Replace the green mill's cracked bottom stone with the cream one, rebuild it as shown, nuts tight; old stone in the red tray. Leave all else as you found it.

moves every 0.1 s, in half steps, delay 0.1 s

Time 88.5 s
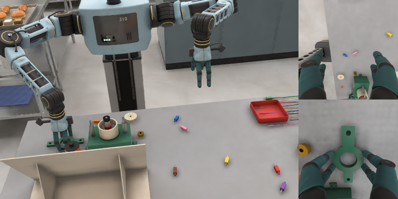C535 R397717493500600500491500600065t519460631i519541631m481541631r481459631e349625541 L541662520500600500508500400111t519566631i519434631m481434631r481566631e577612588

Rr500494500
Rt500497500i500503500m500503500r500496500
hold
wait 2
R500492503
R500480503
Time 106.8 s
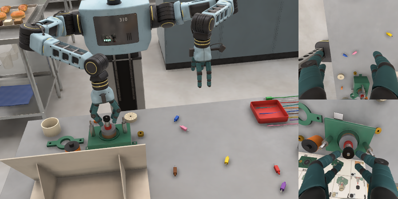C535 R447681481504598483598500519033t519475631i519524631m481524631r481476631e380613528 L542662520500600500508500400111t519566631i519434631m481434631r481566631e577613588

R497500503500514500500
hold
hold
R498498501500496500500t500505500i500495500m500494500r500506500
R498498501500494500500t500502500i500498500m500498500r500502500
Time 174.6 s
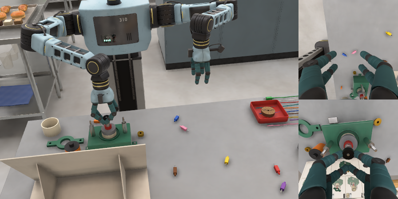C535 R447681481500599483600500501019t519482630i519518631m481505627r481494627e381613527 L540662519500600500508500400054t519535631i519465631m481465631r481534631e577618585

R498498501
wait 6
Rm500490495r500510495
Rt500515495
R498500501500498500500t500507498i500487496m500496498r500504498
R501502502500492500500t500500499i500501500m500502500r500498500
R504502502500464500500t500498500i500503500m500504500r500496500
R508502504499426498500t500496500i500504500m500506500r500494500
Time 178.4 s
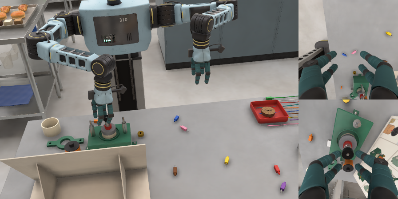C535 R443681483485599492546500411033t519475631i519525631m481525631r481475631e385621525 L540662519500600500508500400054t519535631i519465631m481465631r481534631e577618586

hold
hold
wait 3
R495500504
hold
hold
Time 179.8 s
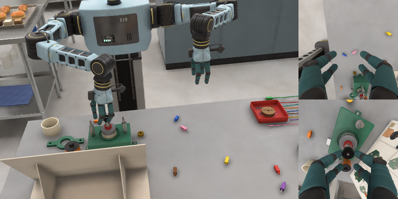C535 R443681483485599492549500413024t519479631i519520630m481519630r481481630e384621526 L540662519500600500508500400054t519535631i519465631m481465631r481534631e577618586

R498498504500510500500m500499502r500501502
R498500504500514500500t500505499i500493498m500495499r500504499
R497500505500524500500t500513495i500481493m500484493r500516493
R495500510500550500500t500520492i500471487m500475487r500524487
R495498512499580498500t500520491i500470485m500478487r500522487
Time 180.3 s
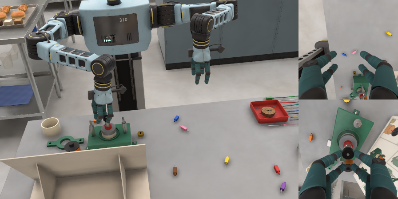C535 R443681483484599494540500408022t519480631i519519631m481511629r481490629e385621525 L540662519500600500508500400054t519535631i519465631m481465631r481534631e577618586

R496498517500612500500t500520492i500469485m500483490r500517490
R498498520500632500500
R504498520500642500500e510504499
R508498519500646500500e507500499
R510498518500646500500
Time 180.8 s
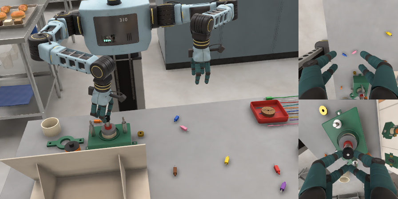C535 R443681487485599509452500412020t519482630i519518631m481505627r481495626e387622525 L540662519500600500508500400054t519535631i519465631m481465631r481534631e577618586

R514498514500646500500
R516498510500648500500
R518498506500648500500
R517498501500648500500
R516498497500646500500
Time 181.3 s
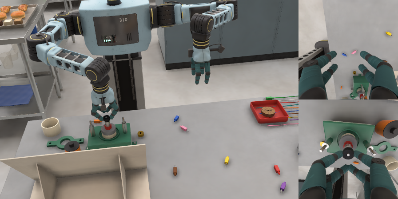C535 R446681489499598517400500493020t519482630i519518631m481505627r481495626e385623525 L540662519500600500508500400054t519535631i519465631m481465631r481534631e577618586

R515498493500646500500
R512498490499646498500
R510498487499648498500
R507498484499648498500e483480504
R503498482500648500500e488478505
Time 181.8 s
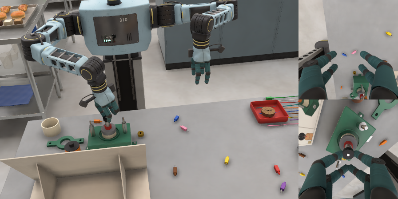C535 R450681487515599509449500586020t519482630i519518631m481505627r481495626e379623526 L540662519500600500508500400054t519535631i519465631m481465631r481534631e577618586

R497498481500646500500
R493498482499646498500
R490498485499646498500
R486498486499648498500
R482498489500646500500
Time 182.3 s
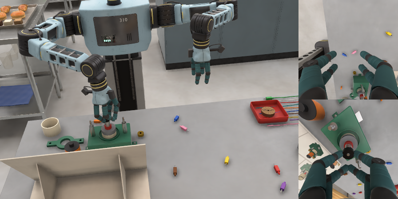C535 R450681482513599489563500578020t519482630i519518631m481505627r481495626e377617527 L540662519500600500508500400054t519535631i519465631m481465631r481534631e577618585

R482498494500636500500
R485498497500616500500
R487498500499578498500
hold
hold
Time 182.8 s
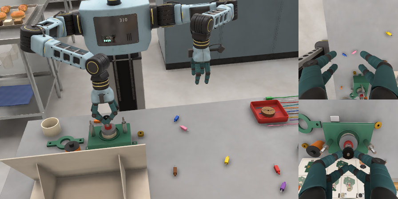C535 R447681481501598483600500503020t519482630i519518631m481505627r481495626e380614527 L540662519500600500508500400054t519535631i519465631m481465631r481534631e577618585

hold
hold
R498498501501494502500t500515494i500476489m500487493r500513493
R501498502501482502500t500505498i500491497m500496498r500505498
R505498503500448500500t500499500i500501500m500501500r500499500e497500500
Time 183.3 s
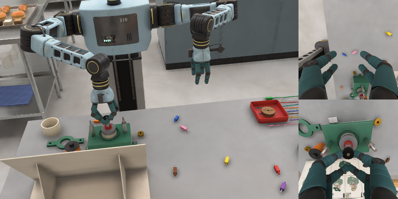C535 R447681481500598483600500503020t519482630i519519631m481506627r481495627e380614527 L540662519500600500508500400054t519535631i519465631m481465631r481534631e577618586

R510498505500412500500t500497500i500503500m500503500r500497500
R512498508500382500500t500496500i500505500m500504500r500495500
R513500512500364500500t500494500i500506500m500512502r500488502
R513500515500356500500t500496500i500503500m500513503r500487503
R510500518499354498500t500499500m500512503r500488503
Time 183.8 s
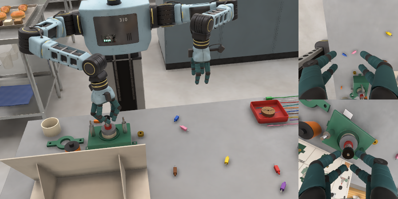C535 R450681482512599488571500570032t519475631i519524631m481514628r481486628e378616527 L540662519500600500508500400054t519535631i519465631m481465631r481534631e577618586

R504498520499354498500
R500498521500354500500m500504501r500495501
R495498522500352500500
R493500522500352500500m500502501
R490500519502352499500r500499501
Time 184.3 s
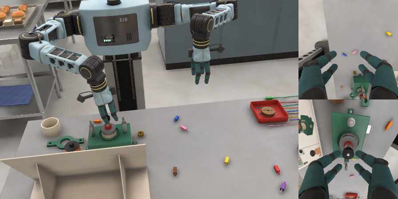C535 R451681486516599505469500595033t519475631i519525631m481523631r481476630e378621527 L540662519500600500508500400054t519535631i519465631m481465631r481534631e577618586

R486498517502354499500m500501500
R482498513500354500500
R479500510499354498500
R478500505500352500500e527498498
R477500501500352500500e529490497
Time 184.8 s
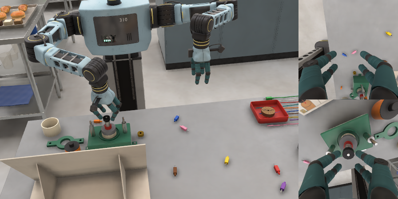C535 R447681489503598517401500515033t519475631i519525631m481525631r481475631e383624525 L540662519500600500508500400054t519535631i519465631m481465631r481534631e577618586

R479498497500352500500e524490498
R481498493500354500500
R482498489500354500500
R486498486500354500500
R490498482500352500500
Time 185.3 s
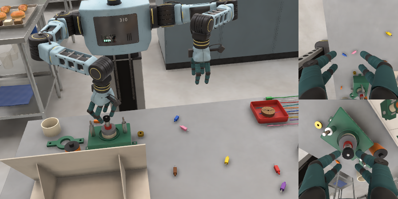C535 R443681488486598510442500418033t519475631i519525631m481525631r481475631e387622525 L540662519500600500508500400054t519535631i519465631m481465631r481534631e577618586

R494498481500354500500
R499498483500360500500
R501500486500376500500
R501500492500416500500
R500500497500458500500
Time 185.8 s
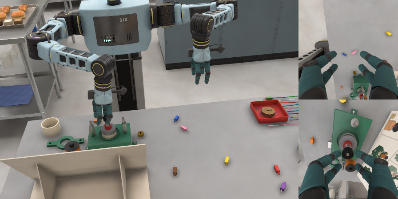C535 R443681483484598493545500411033t519475631i519525631m481525631r481475631e385621525 L540662519500600500508500400054t519535631i519465631m481465631r481534631e577618586

hold
hold
hold
R497498503t500505501i500494500m500494500r500506500
R495498504499504498500t500511501i500489500m500489500
R495498504499506498500i500495500m500493500r500506500
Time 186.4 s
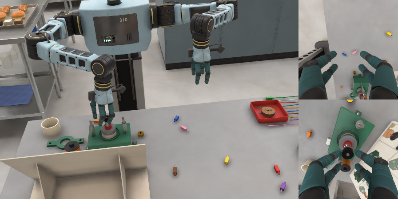C535 R443681483485598492550500414031t519476631i519524631m481523631r481476631e385621525 L540662519500600500508500400054t519535631i519465631m481465631r481534631e577618586

R497500503500508500500t500499500i500499500m500495500r500506500
R498500501500508500500t500504499i500496499m500499500r500502500
R498500501500510500500t499511496i500484495m500489496r500512496
R497500503500514500500t500520492i500474489m500478490r500522490
R497500505500524500500t500524489i500468484m500474485r500526485
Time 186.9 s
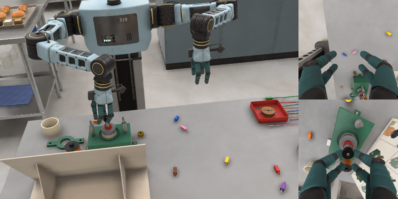C535 R443681483485599492546500411022t519481632i519519632m481514630r481485631e385621525 L540662519500600500508500400054t519535631i519465631m481465631r481534631e577618585

R496498508500550500500i500469484m500482489r500518489
R495498512500582500500t500522490
R497498515500612500500m500484491
R500498518500632500500
R504498520500642500500
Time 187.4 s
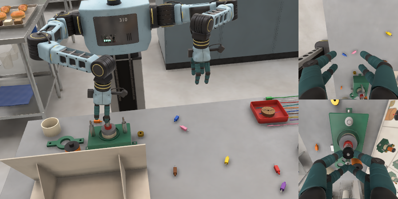C535 R442681485483598500503500400019t519482631i519518631m481505627r481494627e386622525 L540662519500600500508500400054t519535631i519465631m481465631r481534631e577618585

R507498518500646500500e503504500
R511498517500648500500
R514498514500648500500
R516498510500648500500
R517498504500646500500
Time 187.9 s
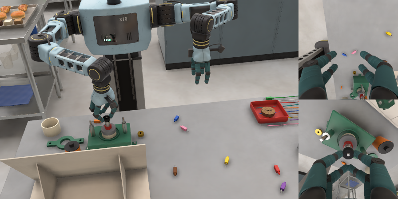C535 R445681489491598515413500451019t519482631i519518631m481505627r481494627e387623525 L540662519500600500508500400054t519535631i519465631m481465631r481534631e577618586

R517498501500646500500
R516498497500646500500e473496505
R515498493499648498500e474490504
R512498490499648498500
R510498487500648500500
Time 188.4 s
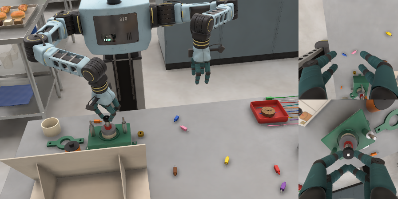C535 R449681489509599514417500556019t519482631i519518631m481505627r481494627e382623526 L540662519500600500508500400054t519535631i519465631m481465631r481534631e577618586

R507498484500648500500
R503498482500648500500
R497498481499646498500
R493498482499646498500
R490498485499646498500
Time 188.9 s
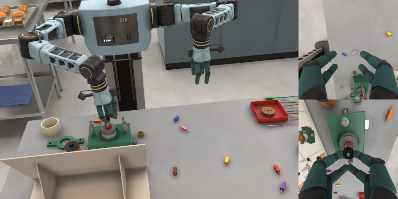C535 R451681484517599498513500599019t519483631i519518631m481505627r481494627e377620527 L540662519500600500508500400054t519535631i519465631m481465631r481534631e577618586

R486498486500648500500e511474501
R484498490500646500500e518472500
R482498494500636500500
R485498497499616498500
R487498500499578498500
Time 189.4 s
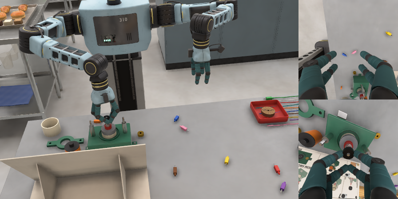C535 R448681481504599483597500526019t519482631i519518631m481505627r481494627e380614527 L540662519500600500508500400054t519535631i519465631m481465631r481534631e577618586

hold
hold
R498498501t500521491i499469484
hold
Rt500516494i499475489m500488493r500512493
R500498503500494500500t500506498i500491497m500496498r500504498
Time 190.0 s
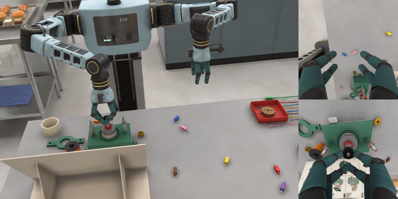C535 R446681481500598482600500501019t519482631i519518631m481505627r481494627e380614527 L540662519500600500508500400054t519535631i519465631m481465631r481534631e577618586

R501498502500482500500t500499500i500501500m500501500r500499500
R505498503500450500500t500497500i500503500m500503500r500497500
R510498505500412500500t500496500i500505500m500505500r500496500
R513500510500380500500t500494499i500507499m500513502r500488502
R513500512500364500500t500494499i500504499m500514503r500487503
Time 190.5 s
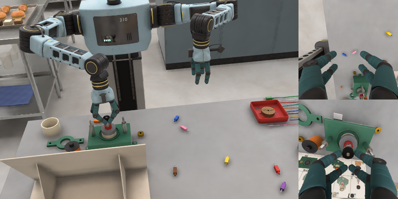C535 R448681481506598484594500535029t519478631i519523631m481509627r481490627e379615527 L540662519500600500508500400054t519535631i519465631m481465631r481534631e577618586

R511500517500356500500t500499500i500501500m500512503r500489503
R509498516500354500500r500493502
R506498519500354500500m500504501r500496501
R501498520500354500500
R495500522499352498500m500502501
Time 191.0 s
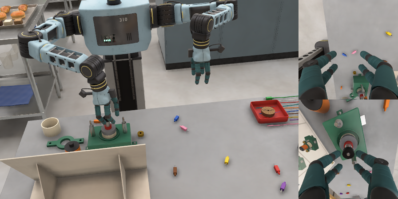C535 R451681485517599500502500600033t519475631i519525631m481523630r481477631e378621527 L540662519500600500508500400054t519535631i519465631m481465631r481534631e577618586

R493500522499352498500r500499500
R488500520499352498500
R486500517500354500500
R482500513500354500500e530502495
R479498510500354500500e530496495
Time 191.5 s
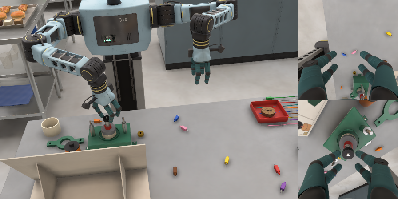C535 R449681489510599514417500556033t519475631i519525631m481525631r481476631e381624526 L540662519500600500508500400054t519535631i519465631m481465631r481534631e577618586

R478498505500352500500
R477498501500352500500
R479500497500352500500
R481498493500354500500
R484498490500354500500
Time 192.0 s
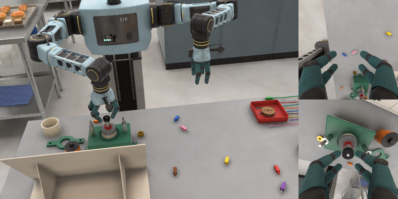C535 R444681488490599514419500441033t519475631i519525631m481525631r481476631e387623525 L540662519500600500508500400054t519535631i519465631m481465631r481534631e577618586

R487498488500354500500
R490500485500354500500
R493500482498354501500
R499498483498360501500
R503498485500374500500
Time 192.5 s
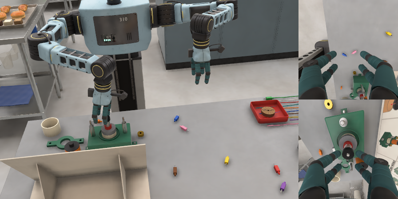C535 R442681485483598499505500400033t519475631i519525631m481525631r481476631e386622525 L540662519500600500508500400054t519535631i519465631m481465631r481534631e577618586

R502498490500416500500
R499498496500458500500
R498498501500486500500
hold
hold
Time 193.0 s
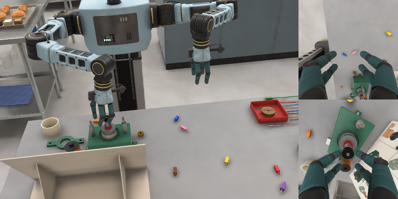C535 R443681483485598491551500414033t519475631i519525631m481525631r481476631e384621525 L540662519500600500508500400054t519535631i519465631m481465631r481534631e577618586

R497500503500504500500t500506500i500494500m500494500r500505500
R497500503500506500500t500512500i500488500m500488500r500512500
R497500503500506500500t500509500i500491500m500491500r500509500
R498498501500506500500t500506497i500490496m500491496r500509497
R498500501500508500500t500515492i500476488m500480489r500519490
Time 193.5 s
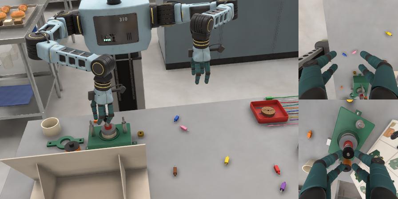C535 R443681483485598492548500412022t519481632i519520632m481515631r481485631e384621525 L540662519500600500508500400054t519535631i519465631m481465631r481534631e577618586

R497500503500510500500t500524487i500463478m500469480r500530481
R498498504500514500500t500525487i500464478r500526483
R497498505499522498500t500527487i500462477m500477485r500524485
R496498508499540498500r500523485
R496498511500564500500
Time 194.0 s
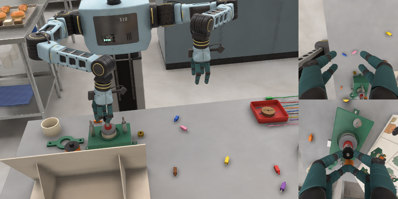C535 R442681483484598493538500408019t519482630i519518631m481505625r481495626e385622525 L540662519500600500508500400054t519535631i519465631m481465631r481534631e577618586

R497498515500596500500
R499498517500620500500
R501498520500636500500e514502498
R506498519500640500500
R510498518500642500500
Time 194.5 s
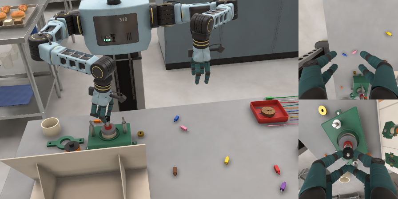C535 R443681487484598509451500413019t519482630i519518631m481505626r481495626e387622525 L540662519500600500508500400054t519535631i519465631m481465631r481534631e577618586

R513498515499642498500
R515498511499644498500
R516498507500644500500
R518498503500644500500
R517498499500642500500
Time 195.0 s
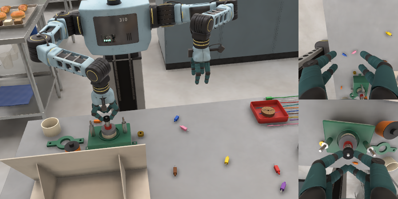C535 R447682489500598518400499502019t519483630i519518631m481505626r481495626e385624525 L540662519500600500508500400054t519535631i519465631m481465631r481534631e577618586

R517498496499642498500
R515498493499642498500e473492505
R511498488499644498500e471488506
R508498485499640498500e480482504
R505498488499622498500t500525488i500461476e483486504
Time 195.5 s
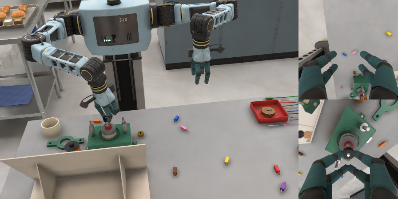C535 R451682487515599508454500589019t519483630i519518631m481505626r481495626e379622526 L540662519500600500508500400054t519535631i519465631m481465631r481534631e577618586

R501496489500602500500
R499498490502582499500
R498498491500572500500
R496496493499566498500
R496496493499564498500
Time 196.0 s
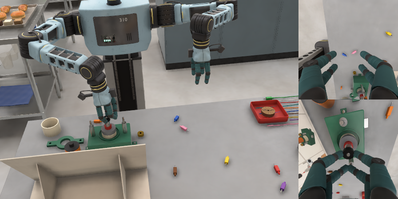C535 R451682484517599497517500599019t519483630i519518631m481505626r481495626e377620527 L540662519500600500508500400054t519535631i519465631m481465631r481534631e577618586

R496498493500564500500
R495498494500564500500
R495498494500564500500
R493498495500562500500
R493496495498564501500
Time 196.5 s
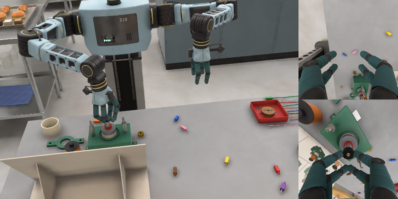C535 R450682482514598490560499580019t518482630i519518631m481505626r481495626e377618527 L540662519500600500508500400054t519535631i519465631m481465631r481534631e577618586

R493496495498564501500
R492498496500564500500
R492498496500562500500
R493498498500550500500
R494496500500538500500
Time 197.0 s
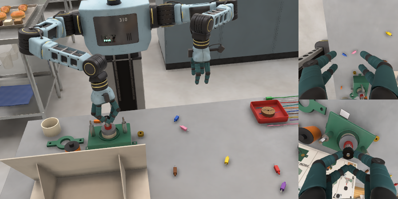C535 R449682481509598485587500548019t518482630i519518631m481505626r481495626e378617527 L540662519500600500508500400054t519535631i519465631m481465631r481534631e577618586

R500500503500488500500
R500500503500478500500
hold
hold
hold
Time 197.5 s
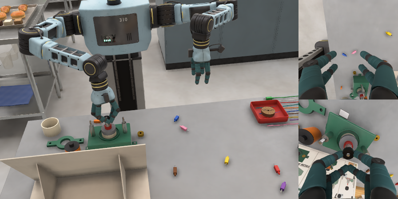C535 R449682481509599485587500550020t518482630i519518631m481505626r481494626e378617527 L540662519500600500508500400054t519535631i519465631m481465631r481534631e577618586

R498498501t500516494i500474488m500485492r500515492
Rt500503499i500495499m500497499r500503499
Rt500498500i500502500m500502500r500498500
R498496501t500496500i500504500m500503500r500497500
R498484501t500493500i500507499m500511501r500489501
R494472505t500480500i500521499m500526504r500474504
R467468517501494502500t500476501i500524500m500534505r500467504
R435472532503486503500t500483500m500528503r500473502
